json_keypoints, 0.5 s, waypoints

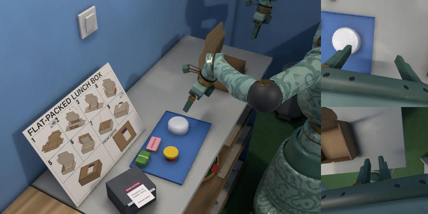R 434 -204 135, 12 21 -97, -1 -98 -21, 19. L 490 348 97, 35 -1 -93, -3 -100 0, 104. Base. Camera 60 1347 971, 38 -66 -64, -87 -50 0
{"right": {"points": [420.1, -228.4, 251.4, 434.4, -184.3, 139.0, 434.0, -222.8, 130.7]}, "left": {"points": [447.0, 349.7, 209.3, 487.6, 286.6, 97.1, 491.6, 410.0, 97.1]}, "base": [0.0, 0.0, 0.000]}

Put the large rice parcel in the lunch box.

{"right": {"points": [429.9, -247.7, 256.7, 430.8, -199.8, 144.9, 429.9, -238.0, 135.5]}, "left": {"points": [468.9, 428.1, 214.4, 489.6, 363.9, 96.1, 494.0, 492.3, 97.0]}}
